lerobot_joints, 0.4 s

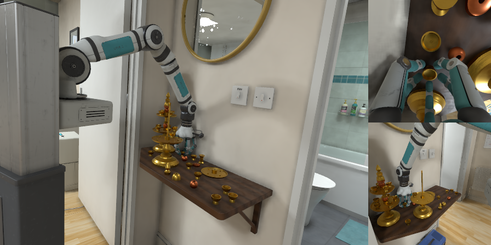R joints 16 57 85 5 37 -142, 644 -159 30, 3 4 -100, -53 85 2, 42, tips 0 -29 147, 26 -9 147, 16 22 147, -19 25 148, -23 -7 147. Torso joints 732. Base. Camera -397 -694 384, 87 46 -16, 48 -87 9
{"j1.pos": 16.4, "j2.pos": 57.3, "j3.pos": 84.7, "j4.pos": 4.6, "j5.pos": 36.7, "j6.pos": -141.9, "grip.pos": 27, "thumb_x.pos": 0.0, "thumb_y.pos": -29.2, "thumb_z.pos": 147.0, "index_x.pos": 25.9, "index_y.pos": -8.6, "index_z.pos": 146.8, "middle_x.pos": 15.9, "middle_y.pos": 21.7, "middle_z.pos": 147.0, "ring_x.pos": -19.0, "ring_y.pos": 24.8, "ring_z.pos": 147.5, "little_x.pos": -23.3, "little_y.pos": -7.3, "little_z.pos": 147.0, "t1.pos": 732.0, "forward.pos": 0.0, "left.pos": 0.0, "turn_left.pos": 0.0}

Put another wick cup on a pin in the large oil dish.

{"j1.pos": 16.4, "j2.pos": 57.3, "j3.pos": 84.6, "j4.pos": 4.5, "j5.pos": 36.8, "j6.pos": -141.9, "grip.pos": 25, "thumb_x.pos": 0.0, "thumb_y.pos": -28.4, "thumb_z.pos": 146.6, "index_x.pos": 26.5, "index_y.pos": -8.9, "index_z.pos": 147.0, "middle_x.pos": 16.2, "middle_y.pos": 22.3, "middle_z.pos": 147.2, "ring_x.pos": -15.9, "ring_y.pos": 22.5, "ring_z.pos": 146.7, "little_x.pos": -26.1, "little_y.pos": -8.8, "little_z.pos": 146.7, "t1.pos": 732.0, "forward.pos": 0.0, "left.pos": 0.0, "turn_left.pos": 0.0}
